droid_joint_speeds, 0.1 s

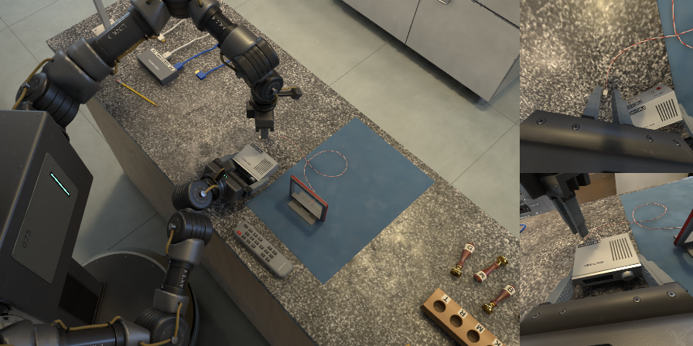R joints 46 -10 -73 91 -10 -58 -128, 499 272 879, 58 67 -47, 76 -66 0, 100. L joints 114 44 -127 97 -69 15 -35, 532 386 897, 0 0 -100, 9 -100 0, 20. Torso joints 669. Camera 597 -343 1957, -6 49 -87, 100 7 -3

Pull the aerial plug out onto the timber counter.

[-0.05, 0.08, 0.16, 0.35, -0.23, -0.26, 0.07, 0.18, -0.10, -0.01, 0.00, -0.01, 0.07, -0.07, -0.03, 0.82, 0.000]
